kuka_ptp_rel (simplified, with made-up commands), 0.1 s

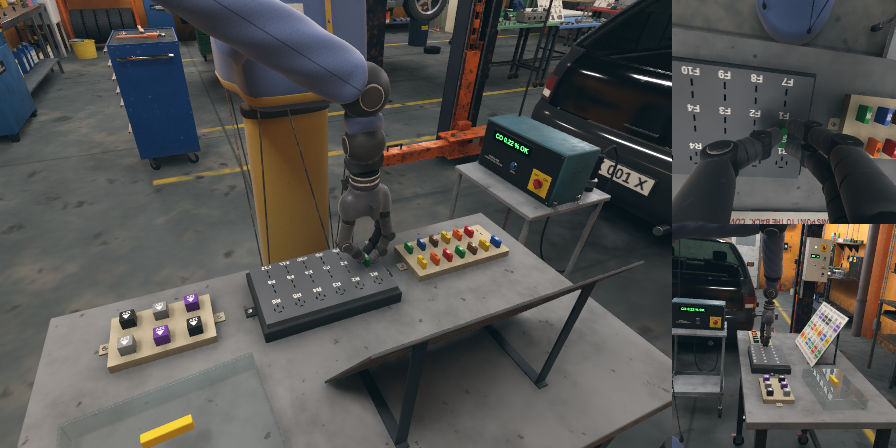R joints 102 25 -126 112 -54 0 82, 670 -75 79, 0 6 -100, -2 100 6, 2, tips 0 -13 175, 15 12 178, -15 11 177. Torso joints 822. Base. Camera 1257 -404 620, -75 33 -57, 40 92 0

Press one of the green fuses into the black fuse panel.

PTP_REL {A1 -0.32, A2 -0.07, A3 -0.06, A4 -0.12, A5 0.11, A6 -0.26, A7 -0.06}
GRIP(0.0)
